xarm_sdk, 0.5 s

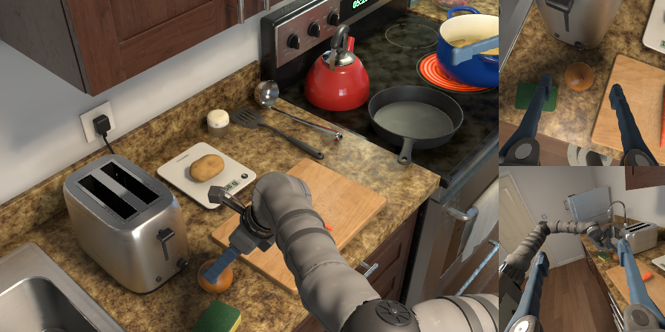R 341 -52 437, 32 95 -7, 94 -33 -10, 124. L 649 347 112, 51 4 -86, 8 -100 0, 105. Camera 138 899 981, 47 -59 -65, -80 -59 -4
right.set_servo_cartesian([340.8, -52.3, 437.5, -125.1, -83.0, 16.2])
right.set_gripper_position(850)
left.set_servo_cartesian([648.6, 347.3, 112.2, 179.7, -30.5, 4.9])
left.set_gripper_position(718)

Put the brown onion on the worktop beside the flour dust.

right.set_servo_cartesian([340.9, -52.5, 437.5, -125.1, -83.0, 16.2])
left.set_servo_cartesian([653.0, 352.4, 102.8, 180.1, -30.0, 5.0])
